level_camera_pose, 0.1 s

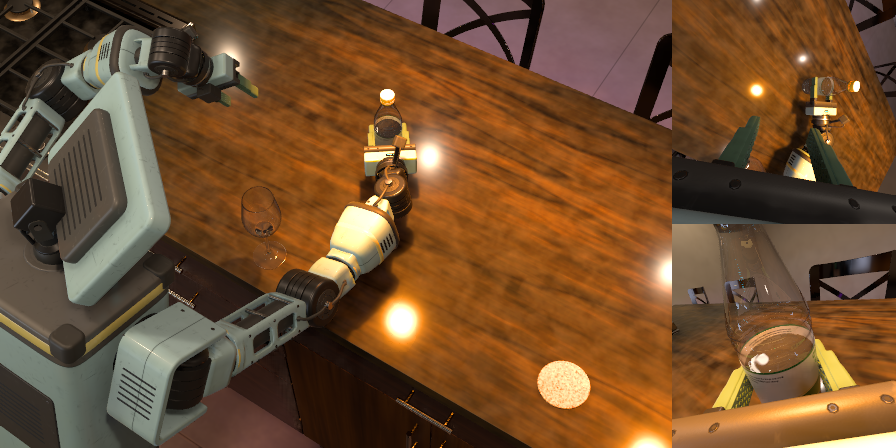R 20 1604 1354, -3 16 99, 100 0 3, 61. L -270 1353 1245, 46 85 26, 89 -45 -10, 55. Camera 2600, -5 82 57, 100 6 0
R505901588497516599600500503061 L432838561546585526589455490055

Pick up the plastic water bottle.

R505901588498516599600500502054 L433838561
